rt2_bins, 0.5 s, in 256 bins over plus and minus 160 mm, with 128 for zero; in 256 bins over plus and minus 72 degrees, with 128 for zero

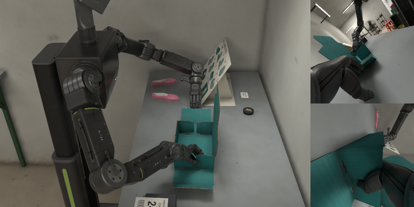R 467 -96 27, 67 -1 -74, 1 100 0, 0, tips 12 32 104, 18 43 106, 4 42 103, -10 40 101, -23 39 92. L 443 312 41, -1 -34 -94, 2 94 -34, 57, tips 12 -3 104, 18 -73 105, 4 -71 104, -10 -75 102, -22 -74 92. Base. Camera 434 -1171 990, -10 84 -53, 99 9 -5

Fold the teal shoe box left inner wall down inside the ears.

0 128 128 128 128 128 128 255 129 128 128 128 128 128 128 128 128 128 128 128 128 128 128 127 97 135 125 128 127 57 128 128 128 128 127 128 127 124 129 128 127 128 128 128 128 128 128 128
